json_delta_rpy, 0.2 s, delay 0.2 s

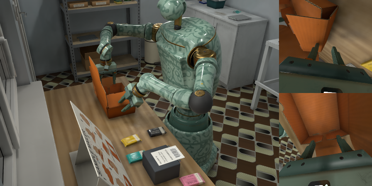R 500 -142 85, 1 3 -100, 100 -1 1, 71. L 503 128 90, 49 -44 -75, 2 87 -49, 42. Base. Camera 855 1195 827, -33 -79 -51, -92 39 -1

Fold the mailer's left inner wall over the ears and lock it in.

{"right": {"position": {"x": 0.1, "y": 0.2, "z": -0.6}, "grip": 0.57}, "left": {"position": {"x": -0.1, "y": -21.5, "z": -4.2}, "rotation": {"roll": 4.0, "pitch": -0.4, "yaw": -0.4}, "grip": 0.54}}
